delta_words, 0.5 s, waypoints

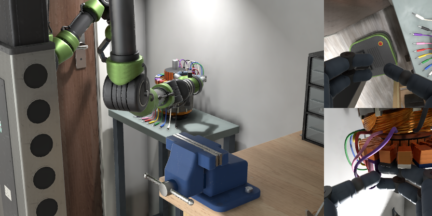R 90 503 1864, 1 -1 100, -100 -1 1, 0, tips 0 -6 128, 12 9 132, -12 4 130. L -179 463 1875, -19 98 -4, 97 19 13, 13, tips 0 16 130, 12 -14 131, -12 -14 131. Base. Camera 672, 0 32 95, 100 1 0

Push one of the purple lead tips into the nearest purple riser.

R left 1 up 1 near 8 tipaway 0 open 11t500490501i500506498m500511500 L right 1 away 1 open 1t500500500i500500500m500500500 B500500500
